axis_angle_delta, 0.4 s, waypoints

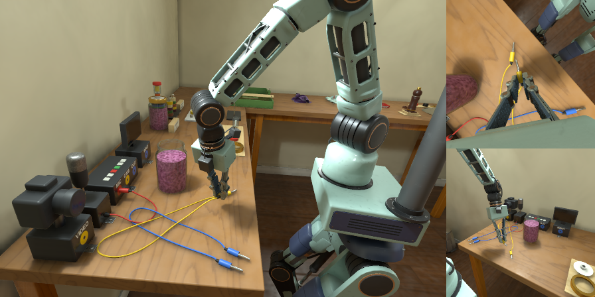R 382 92 65, -10 -28 -95, -95 31 0, 13. Base. Camera 278 697 489, 15 -89 -42, -98 -19 6

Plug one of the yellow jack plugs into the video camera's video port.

position: 4.3 5.2 1.1; rotation: 0.01 -0.01 1.00 27.3; gripper: 0.0
